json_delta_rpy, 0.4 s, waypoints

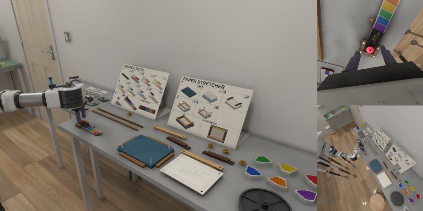R 646 184 51, 0 0 -100, -58 -81 0, 60. Base. Camera 428 -1149 680, 44 80 -41, 87 -50 -3

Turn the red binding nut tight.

{"arm": {"position": {"x": -10.8, "y": -4.7, "z": 70.2}, "rotation": {"roll": 0.0, "pitch": 0.0, "yaw": 0.8}}, "base": {"forward": 0.2, "left": -0.2, "turn_left": 0.0}}
